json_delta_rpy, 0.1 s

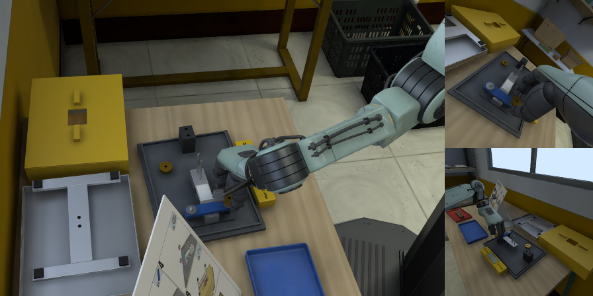R 493 257 75, 0 0 -100, 50 -86 0, 21, tips 18 36 148, 31 78 150, 7 75 149, -13 52 68. Base. Camera 444 924 951, 8 -67 -74, -98 -20 8

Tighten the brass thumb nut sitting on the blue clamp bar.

{"arm": {"grip": 0.19, "thumb": {"thumb_x": 0.7, "thumb_y": -1.1, "thumb_z": 0.3}, "middle": {"middle_x": 0.0, "middle_y": 1.2, "middle_z": 0.6}}}
